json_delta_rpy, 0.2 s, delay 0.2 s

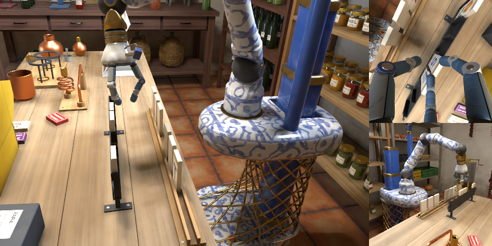R 503 179 218, -5 33 -94, 100 4 -3, 37, tips 0 -27 146, 23 13 147, -23 14 146. Base. Camera 519 970 577, -21 -85 -48, -98 21 5

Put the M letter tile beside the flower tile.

{"arm": {"position": {"x": -38.8, "y": -0.1, "z": -22.5}, "rotation": {"roll": 0.0, "pitch": -0.5, "yaw": -0.5}, "grip": 0.27}}
